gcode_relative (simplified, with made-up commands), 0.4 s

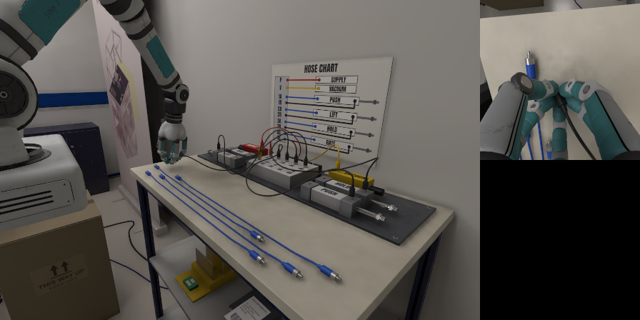R 490 338 36, -11 17 -98, 53 -83 -20, 15, tips 0 -17 145, 11 -4 146, 9 11 145, -9 12 145, -13 -4 146. Base. Camera 130 -552 324, 59 75 -30, 79 -62 -1

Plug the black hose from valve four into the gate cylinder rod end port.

G91 G1 X4.0 Y-6.1 Z13.2 A0.0 B0.0 C0.0 S0.0
M100 (thumb) 0.0 9.4 -5.5
M100 (index) -15.0 4.9 -11.9
M100 (middle) -8.5 -11.9 -9.5
M100 (ring) 7.6 -10.7 -8.1
M100 (little) 15.2 3.6 -11.0
